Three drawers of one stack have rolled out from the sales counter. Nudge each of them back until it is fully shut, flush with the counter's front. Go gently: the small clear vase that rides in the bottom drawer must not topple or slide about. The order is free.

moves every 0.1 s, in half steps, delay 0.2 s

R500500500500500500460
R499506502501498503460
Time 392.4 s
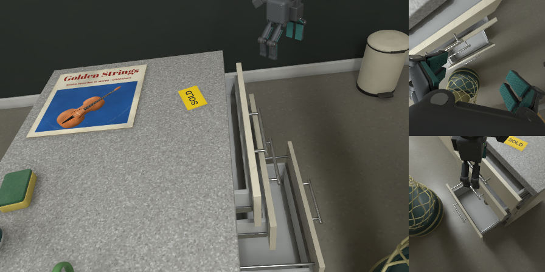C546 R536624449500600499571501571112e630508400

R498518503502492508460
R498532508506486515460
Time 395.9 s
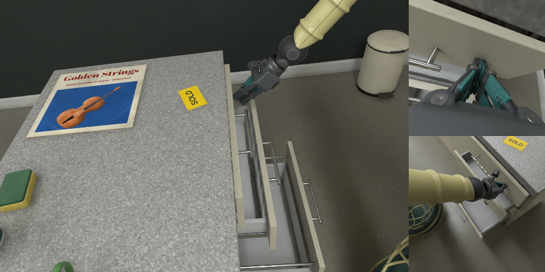C546 R503673459429571500500500600000e626546454

R470500499
R478500499
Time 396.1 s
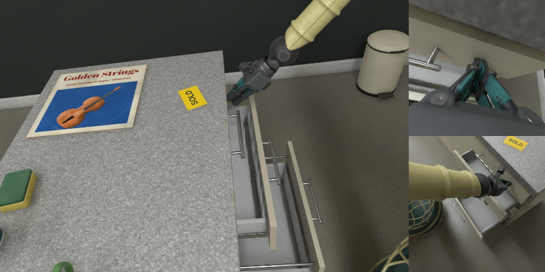C546 R497673459429571500500500600000e623547454

R482498499
R487498499
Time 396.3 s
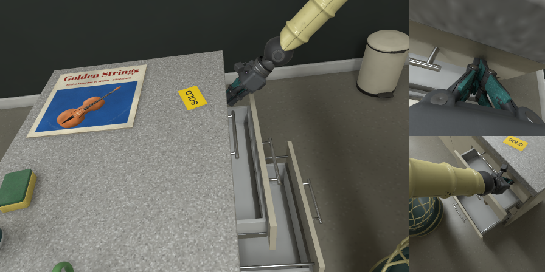C546 R494673459429571500500500600000e621548453

R491500500
hold
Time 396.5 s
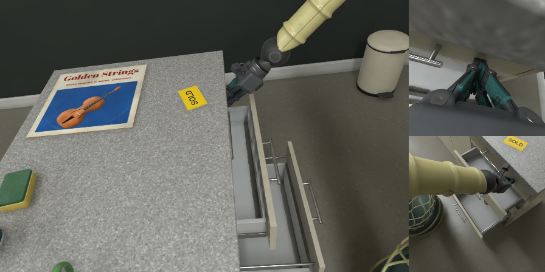C546 R492673459429571500500500600000e620549453

hold
hold
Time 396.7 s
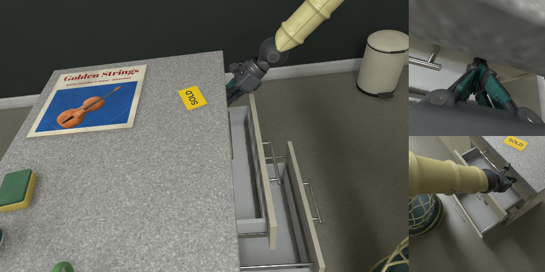C546 R492673459429571500500500600000e620549453

R513498501
R528498500
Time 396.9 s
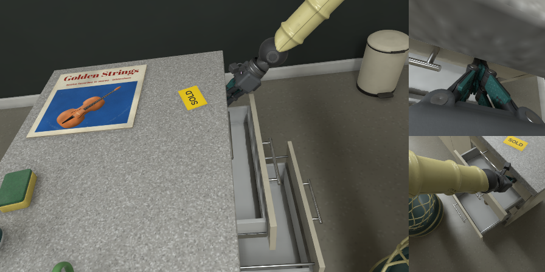C546 R492673459429571500500500600000e620549453

R553498500
R572498502
